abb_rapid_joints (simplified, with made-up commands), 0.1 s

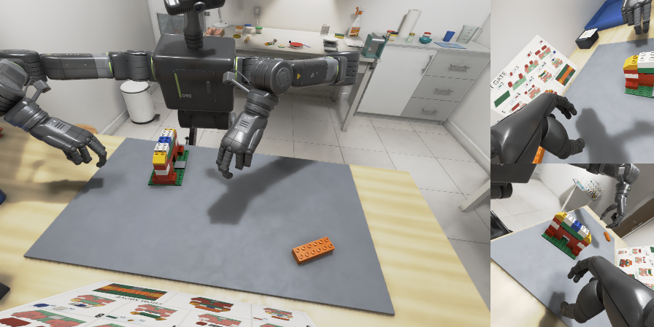R joints 117 58 -94 92 129 -78 -58, 502 -235 87, 0 0 -100, -2 100 0, 45, tips 15 17 124, 24 77 126, 7 77 125, -10 40 66, -21 39 60. L joints 130 50 -100 104 97 -62 21, 549 164 137, -1 -1 -100, -83 56 0, 45, tips 15 -17 125, 24 -76 125, 7 -77 126, -10 -40 66, -22 -39 59. Torso joints 145. Base. Camera 965 172 525, -74 3 -68, -1 100 5
T_ROB_R: MoveAbsJ [117.5,58.1,-93.9,91.8,129.1,-77.6,-58.2], v10, fine, tool0;
T_ROB_R: g_MoveTo 44.9;
T_ROB_R: Set_thumb [14.8,16.8,124.4];
T_ROB_R: Set_index [23.8,76.5,125.6];
T_ROB_R: Set_middle [6.5,76.7,124.9];
T_ROB_R: Set_ring [-9.6,40.4,66.2];
T_ROB_R: Set_little [-21.4,39.5,59.7];
T_ROB_L: MoveAbsJ [130.1,50.5,-99.7,103.6,97.0,-62.1,21.4], v10, fine, tool0;
T_ROB_L: g_MoveTo 44.8;
T_ROB_L: Set_thumb [14.9,-16.8,124.7];
T_ROB_L: Set_index [24.0,-76.4,125.4];
T_ROB_L: Set_middle [6.7,-76.9,125.6];
T_ROB_L: Set_ring [-10.0,-40.2,65.8];
T_ROB_L: Set_little [-21.6,-39.3,59.2];
Set_torso [145.0];
Set_base [0.0,0.0,0.0];

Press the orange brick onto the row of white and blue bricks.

T_ROB_R: MoveAbsJ [117.5,58.1,-93.9,91.8,129.1,-77.7,-58.1], v10, fine, tool0;
T_ROB_R: g_MoveTo 45.0;
T_ROB_R: Set_thumb [14.8,16.6,124.3];
T_ROB_R: Set_index [23.1,76.3,125.6];
T_ROB_R: Set_middle [6.5,77.3,124.8];
T_ROB_R: Set_ring [-9.7,40.3,65.5];
T_ROB_R: Set_little [-20.8,39.5,59.0];
T_ROB_L: MoveAbsJ [129.8,52.2,-103.0,100.1,90.7,-62.1,28.2], v300, fine, tool0;
T_ROB_L: g_MoveTo 44.7;
T_ROB_L: Set_thumb [14.8,-16.9,124.7];
T_ROB_L: Set_index [24.0,-77.0,125.3];
T_ROB_L: Set_middle [6.7,-76.8,125.6];
T_ROB_L: Set_ring [-10.1,-40.4,65.3];
T_ROB_L: Set_little [-21.2,-39.4,59.0];
Set_base [0.1,0.0,0.0];
